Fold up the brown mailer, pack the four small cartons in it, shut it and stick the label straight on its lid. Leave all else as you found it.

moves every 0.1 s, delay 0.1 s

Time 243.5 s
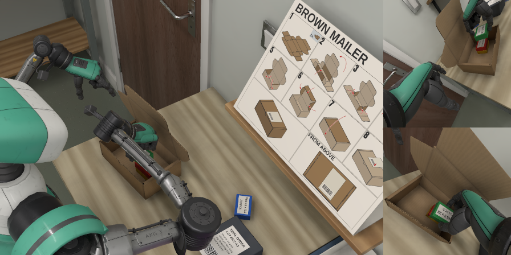C549 R459797492499600498571502571027t515516624i515570625m507545562r490543556l478542551e499762412 L426791541517598499402517506062t515505625i515401625m506456574r490460567l479460560e346800502

R477520540502506499500e471506538
R488530526501504499500e481511520
R498537512e491514504
R503538503e498515495
R503533501e499513494
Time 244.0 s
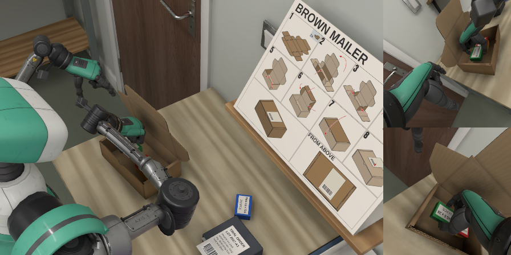C549 R454811504500600499575500566027t516516624i515570625m507545562r490543556l478542551e490766423 L426791541518598499402518506062t515505625i515401625m506456574r490460567l479460560e346800502

R501525500e499511496
R501516500e499507497
R500508499e500503498
hold
hold
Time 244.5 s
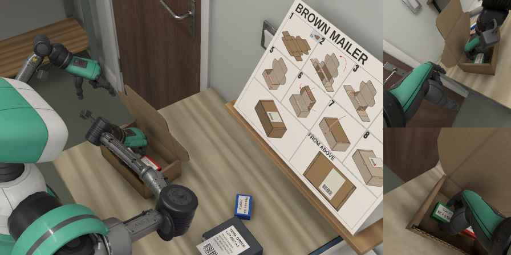C549 R454821504500600500575500566027t516516624i515570625m507545562r490543556l478542551e490770421 L426791541518598499402518506062t515505625i515401625m506456574r490460567l479460560e346800502

hold
Rt500512499i501489498
R500498500t500504500i500496500
Rt500499500i500501500
R500496500t500499500i500501500
R499484500t500498500i500501500
R499469499t500498500i500502500
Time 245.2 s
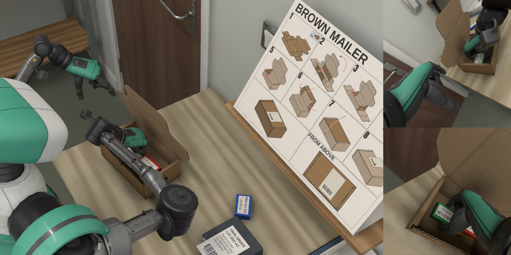C549 R454820504500600500575500566029t515514625i515572626m507545562r490543556l478542551e490770421 L426791541517598499402518506062t515505625i515401625m506456574r490460567l479460560e346800502

R497456497t500495500i500507500m500499502r500499501l500499501
R497451492500499500500t500491500i500513500m500499506r500499502e507480502
R505459476501493500500t500487500i500517500r500498506l501498505e520483483
R517473459502487499500t500484500i500518500m500500506r500499505l501499503e533490459
R528488449502485499500t500485499i500517499m499500506l501499506e537496440
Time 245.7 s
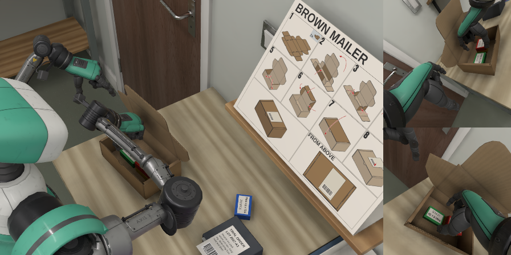C549 R454800501500600501573500569044t515505625i515585626m507544567r490541558l478541553e494763420 L426791541518598499402518506062t515505625i515401625m506456574r490460567l479460560e346800502

R534496449502485499500t500491499r500500502e534497431
R538500451501487499500t500498499i500504499m500500503r500500502l500499504e528497423
R541501453501487499500m500500502r500500502l500500502e519495418
R543501455501488499500r500500502l500500501e510490415
R543502455501489500500r500500502
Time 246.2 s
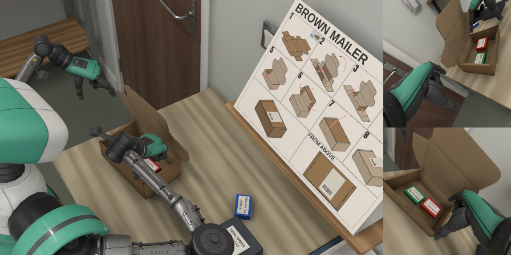C549 R473797474501600505551495586066t515491624i515601625m506544574r490541564l478539559e510759376 L426791541518598499402518506062t515505625i515401625m506456574r490460567l479460560e346800502

R543501459501490500500r500500502
R542501463502490499500
R541500469503490499500
R541500475504491499500
R546500483506491498500
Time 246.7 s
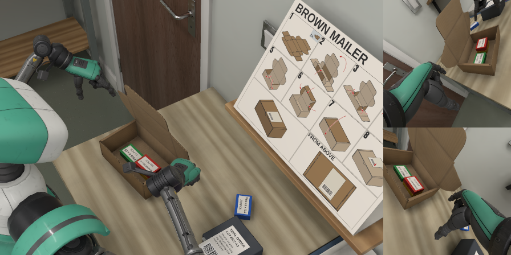C549 R493798456501600508536492593066t515492624i515601625m506544574r490541566l478539559e505753346 L426791541518598499402518506062t515505625i515401625m506456574r490460567l479460560e346800502

R551500490507491497500
R557500498510492497500
R561499505512492496500
R564500511513492495500
R561500514513493495500
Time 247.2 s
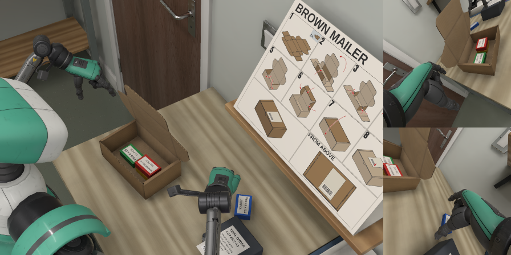C549 R519798453503597523521477595066t515492624i515601625m506544574r490541566l478539559e499750336 L426791541518598499402518506062t515505625i515401625m506456574r490460567l479460560e346800502

R540500510509496497500
R516500504504499498500
hold
hold
hold
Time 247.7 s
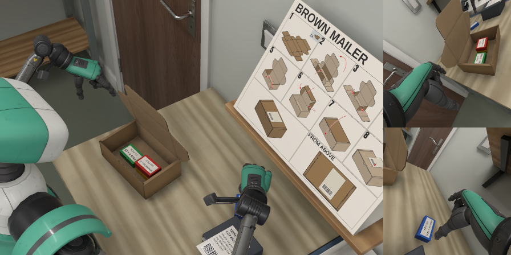C549 R537798457506593536514464592065t515492624i515601625m506544574r490541566l478539559e502753340 L426791541517598499402518506062t515505625i515401625m506456574r490460567l479460560e346800502

R499500500
hold
R498500500
hold
hold
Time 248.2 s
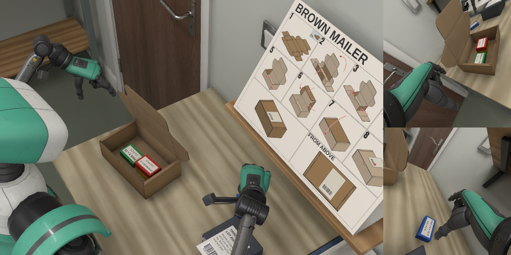C549 R536798457506593536514464592065t515492624i515601625m506544574r490541566l478539559e501753340 L426791541517598499402517506062t515505625i515401625m506456574r490460567l479460560e346800502

hold
R500517501490501502500t500502501i500495501e507499513
R499535503480502504500t500504501i500493501
R499544505474502504500i500494500
R500544504476501504500i500496500
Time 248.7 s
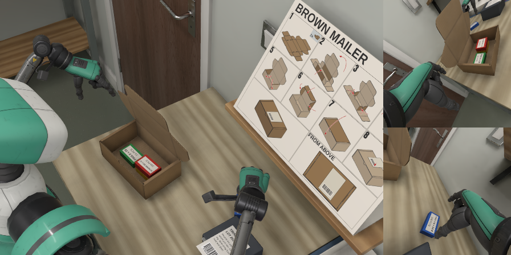C549 R536807457503598519517481597059t515495625i515596626m506544574r490541566l478539559e505754348 L426791540518598499402518506062t515505625i515401625m506456574r490460567l479460560e346800502

R501536502485500502500t500502499i500497499
R500527500494500501500t500503500i500495500
R499515499t500503500i500495500
Rt500504500i500494500
R500500500i500495500
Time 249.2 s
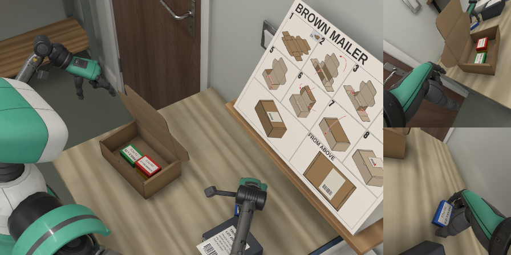C549 R536822457499600500517500599052t515499625i515589625m506544574r490541566l478539559e507758355 L426791541517598499402518506062t515505625i515401625m506456574r490460567l479460560e346800502

Rt500503500i500500501
Rt500504500i500501500
hold
Rt500503500i500503500
Rt500501500i500499500
Rt500506500i501493500m500500498r500500499l501500499
R500498501t500512500i501486500m500500497r500500497l501500497
R500493500t500514500i501486500m500500497
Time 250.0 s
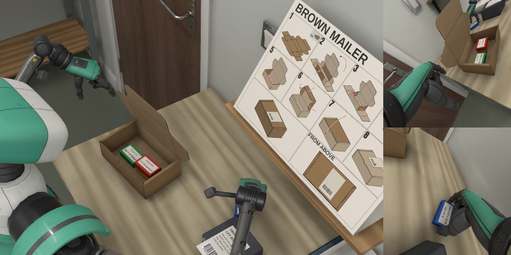C549 R536822457500600500517500599045t515505625i515586625m506544573r490541565l479539559e507758355 L426791541517598499402518506062t515505625i515401625m506456574r490460567l479460560e346800502

R500484500501500499500t501516499i501485499m500500497r500500497
R500467498510500498500m500500497r500500497l501500498
R499452496519500497500m500500497l501500498
R498448494524500496500m500500497r500500497l500500498
R498454494524500496500m500500497l500500498
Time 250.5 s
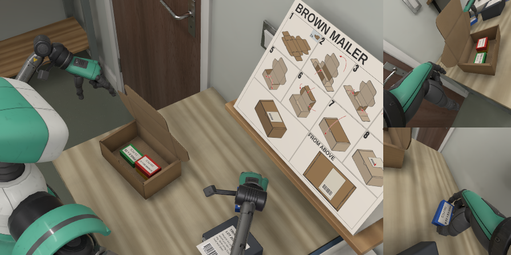C549 R536807457503598517517482597044t516506624i515585626m506544569r490540561l479539555e504754344 L426791541517598499402518506062t515505625i515401625m506456574r490460567l479460560e346800502

R499472496516500497500m500500497r500501497l500500498
R500489499
Rm500500497r500501498l500501498
hold
hold
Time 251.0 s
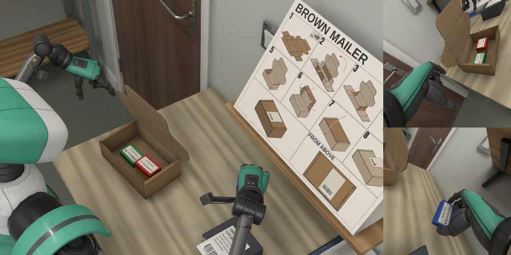C549 R536798457506593535516464592044t516505624i516585626m506544565r490541558l479540552e501752339 L426791541517598499402518506062t515505625i515401625m506456574r490460567l479460560e346800502

Rm500501499r499501499l500501499
R500498499
hold
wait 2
R473499493494502502500
R446499488489505504500
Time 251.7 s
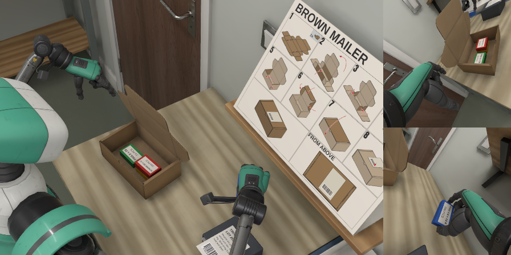C549 R533798456505594533517467593044t515506624i515585626m506545563r490542556l478541551e501752338 L426791541517598499402517506062t515505625i515401625m506456574r490460567l479460560e346800502

R432499488486507504500
R434498493487508504500
R440499500488509504500e507500510
R446499507490509504500e513504522
R452499516493509503500e518509535
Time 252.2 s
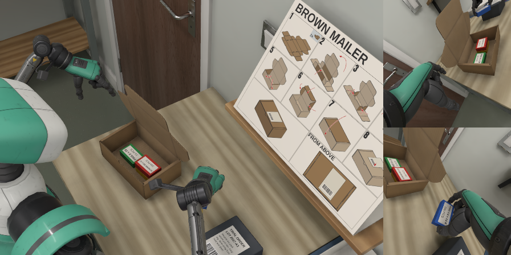C549 R504798452502599513531487594044t515506624i516585626m506545563r490542556l478541551e500750337 L426791541517598499402518506062t515505625i515401625m506456574r490460567l479460560e346800502

R456499524495510502500e520514549
R457498532496511502500e521516562
R456497537497512502500e516516575
R455498541498514501500e510515584
R455497545498514501500e500512589
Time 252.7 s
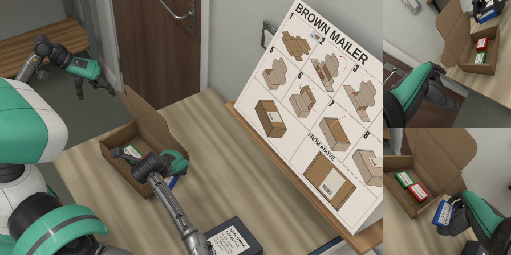C549 R481798466500600505549496587044t515506624i516585626m506545563r490542556l478541551e509757363 L426791541517598499402517506062t515505625i515401625m506456574r490460567l479460560e346800502

R456497547498514501500e489508589
R457497548498514501500e479505585
R459500550498514500500e470503579
R463505551499512500500e465503569
R473514545499510501500e468505550
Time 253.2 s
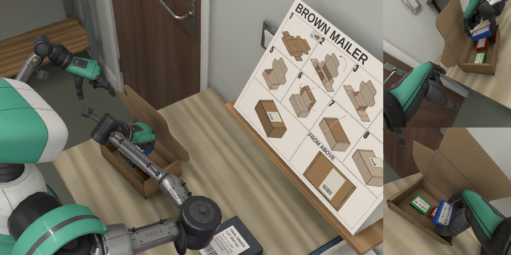C549 R458798494501600501571499571044t515506624i516585626m506545563r490542556l478541551e499761413 L426791541517598499402517506062t515505625i515401625m506456574r490460567l479460560e346800502

R485524535499507501500e475508532
R496532521e485512513
R501535509e494514501
R503528502e499512496
R502519500e500508496
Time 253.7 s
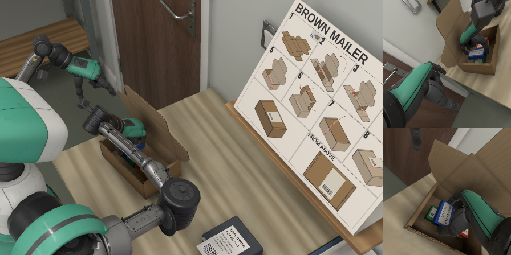C549 R454811504500600499575501566044t516506624i516585626m506545563r490542556l478541551e491765422 L426791541517598499402517506062t515505625i515401625m506456574r490460567l479460560e346800502

R501508500
hold
hold
hold
Rt501511500i500490500r500501499
Rt500504500i500497500r500501500
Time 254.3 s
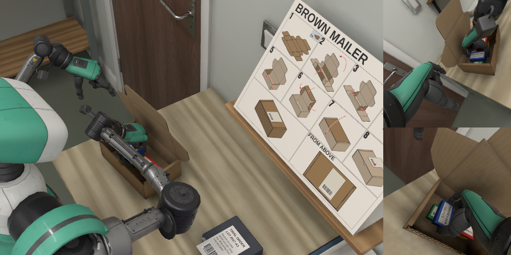C549 R455815504500600500575500566044t516506624i515585626m506545563r490542556l478541551e491767421 L426791541517598499402518506062t515505625i515401625m506456574r490460567l479460560e346800502

Rt500499500i500501500r500499500
R499496500r500499500
R499486500t500498500i500501500
R499474498t500498500i500502500
R497464492t500494500i500506500m500499502r500500502l500499501
